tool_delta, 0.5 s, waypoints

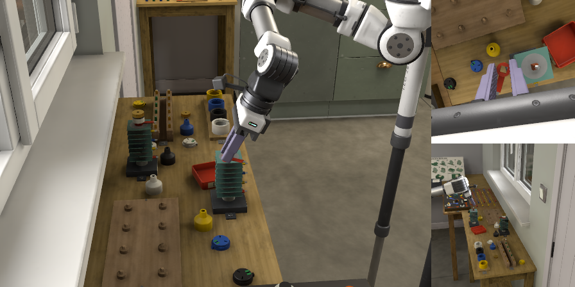R 25 566 996, -43 90 -1, -3 -1 100, 20. Base. Camera 737, 0 48 88, 100 0 0

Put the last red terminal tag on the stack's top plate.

R507540478520500460490
